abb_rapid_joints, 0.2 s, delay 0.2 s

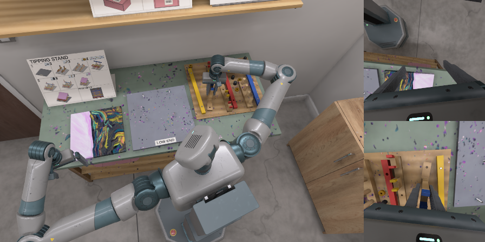R joints 100 61 -92 121 -83 93 -94, 502 -323 85, 0 0 -100, 44 90 0, 30. L joints -41 85 70 125 105 -115 35, 343 524 164, 0 0 -100, 0 100 0, 128. Torso joints 607. Base. Camera -135 187 1228, 41 -21 -89, -42 -91 1
T_ROB_R: MoveAbsJ [99.8,61.0,-91.9,120.7,-82.5,93.2,-94.2], vmax, fine, tool0;
T_ROB_R: g_MoveTo 29.9;
T_ROB_L: MoveAbsJ [-41.3,85.3,70.4,125.4,104.8,-115.4,34.7], vmax, fine, tool0;
T_ROB_L: g_MoveTo 128.0;
Set_torso [606.9];
Set_base [0.0,0.0,0.0];

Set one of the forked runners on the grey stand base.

T_ROB_R: MoveAbsJ [99.5,61.1,-92.1,120.9,-82.9,92.9,-94.2], vmax, fine, tool0;
T_ROB_R: g_MoveTo 0.0;
